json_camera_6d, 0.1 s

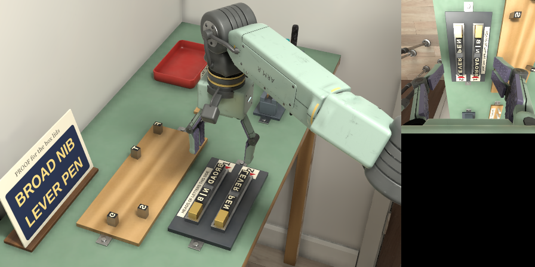R 40 28 1172, -2 79 61, -92 -25 29, 87. Base. Camera 1685, 1 -79 -62
{"arm": {"position": [0.040, 0.028, 1.172], "rotation": [-0.384, 0.562, -0.733, -0.923, -0.249, 0.292], "gripper": 0.087}, "base": [0.000, 0.000, 0.000]}

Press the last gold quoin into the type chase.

{"arm": {"position": [0.041, 0.021, 1.173], "rotation": [-0.384, 0.565, -0.731, -0.923, -0.248, 0.293], "gripper": 0.090}, "base": [0.000, 0.000, 0.000]}
